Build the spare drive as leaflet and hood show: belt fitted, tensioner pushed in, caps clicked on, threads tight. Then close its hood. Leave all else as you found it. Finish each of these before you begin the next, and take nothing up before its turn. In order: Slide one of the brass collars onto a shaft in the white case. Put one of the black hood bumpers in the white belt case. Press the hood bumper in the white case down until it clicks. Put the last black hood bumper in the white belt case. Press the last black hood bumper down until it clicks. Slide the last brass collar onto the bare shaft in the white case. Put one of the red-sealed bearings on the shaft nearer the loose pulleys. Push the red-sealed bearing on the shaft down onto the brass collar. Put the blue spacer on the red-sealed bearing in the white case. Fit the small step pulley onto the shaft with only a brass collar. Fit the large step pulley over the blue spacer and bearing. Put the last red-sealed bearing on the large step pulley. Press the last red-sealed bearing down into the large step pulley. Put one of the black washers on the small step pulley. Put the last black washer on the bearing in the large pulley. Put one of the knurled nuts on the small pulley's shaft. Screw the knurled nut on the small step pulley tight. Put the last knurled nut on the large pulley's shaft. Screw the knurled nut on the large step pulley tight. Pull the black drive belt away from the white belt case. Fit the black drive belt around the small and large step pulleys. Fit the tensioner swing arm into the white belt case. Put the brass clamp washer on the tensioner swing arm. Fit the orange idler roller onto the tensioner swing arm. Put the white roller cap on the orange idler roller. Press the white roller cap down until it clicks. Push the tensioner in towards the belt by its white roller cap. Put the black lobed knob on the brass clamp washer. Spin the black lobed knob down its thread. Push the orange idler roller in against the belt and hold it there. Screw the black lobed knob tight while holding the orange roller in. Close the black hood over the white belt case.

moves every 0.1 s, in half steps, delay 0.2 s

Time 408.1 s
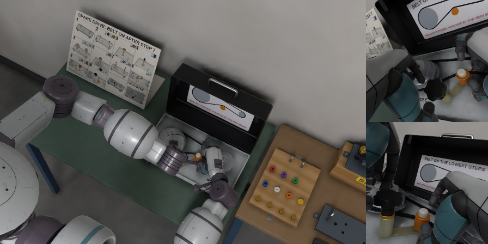C560 R538919445467579551520453586027t524525634i525591635m509554593e492905302 L511911438501600500503500400030t525476633i525408635m509445593e410833455

L573500517e554490475
L525500530
L454500527
Rt500501500 L412498509
L426498486e445502527
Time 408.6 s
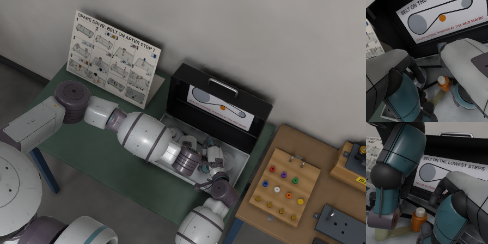C560 R540920446467579551521453586026t524526633i525591635m509554593e493905303 L524912438499600500503500400029t524476633i524408635m509445593e419833450

L471500475e487500505
L545500475e544500477
L586504492e570500462
L573502517e552494474
L525500528
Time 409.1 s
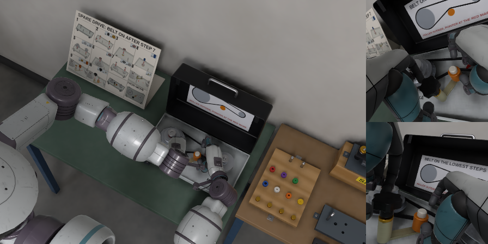C560 R539919446467579551520453586026t524526633i525591635m509554593e492905303 L517911436500600500503500400031t524476633i524406636m509445593e413834454

Rt500499500 L454498527
L411498511
L426498502e441500532
L465500507
hold
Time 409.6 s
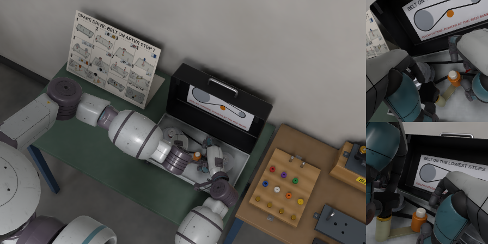C560 R539919446467579551520453586027t524526633i525591635m509554593e493905303 L513912439500600500503500400031t525477634i525408635m509445593e413833454

hold
Rt500501500
hold
hold
R497500501 L497500501
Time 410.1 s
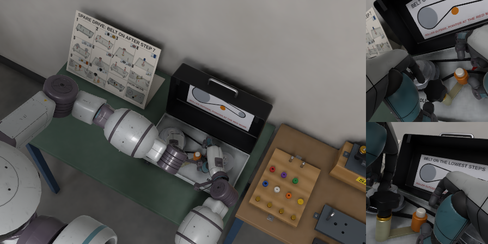C560 R539920446467579551520453586027t524525633i525591635m509554593e493905303 L512912440500600500503500400029t524476633i525408635m509445593e409833456

hold
L499500502
hold
hold
L501500483
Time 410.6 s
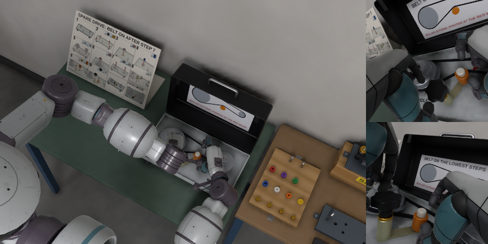C560 R539920446467579551520453586026t524526633i525591635m509554593e492905303 L511911440500600500503500400029t524476633i525408635m509445593e409833456

L509500467
L548502472
L583502493e569496464
L570500518
L525500530
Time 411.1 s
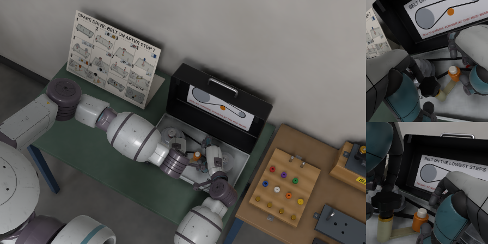C560 R539919446467579551520453586026t524526633i525591635m509554593e492905303 L517912436500600500503500400030t524476633i524406635m509445593e412834454

Rt500501500 L454500527
L412498509e427500539
L426500486e448500526
L472500478t497498499
L545502475
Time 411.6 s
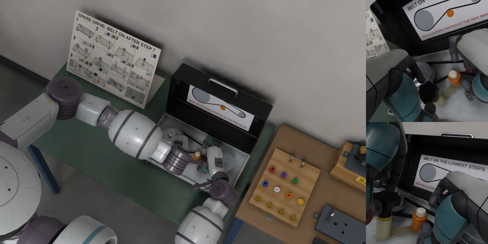C560 R539920446467579551521453586026t524526633i525591635m509554593e492905303 L516912439500600500503500400031t527478634i525408635m509445593e413833454

L587504493
L574502515
L523500529e512488498
L452498528e458488528
L412496509e429496540
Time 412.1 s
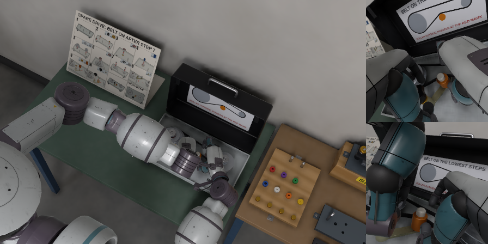C560 R539920446467579551521453586026t524526633i525591635m509554593e492905303 L524912437499600500503500400030t524476633i524408635m509445593e419834450

L426500485e446506525
L473502476
L545502475
Rt500500499 L586504492
L573500517e554492475
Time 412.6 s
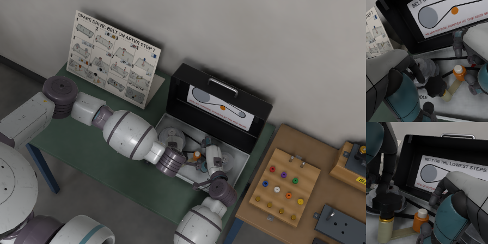C560 R538919446467579551520453586026t524526633i525591635m509554593e492905303 L511911437501600500503500400030t524476633i525408635m509445593e410833455

L525500530
L454498527
L412498509e427500539
L426500486e445502527
Rt500500501 L472500478
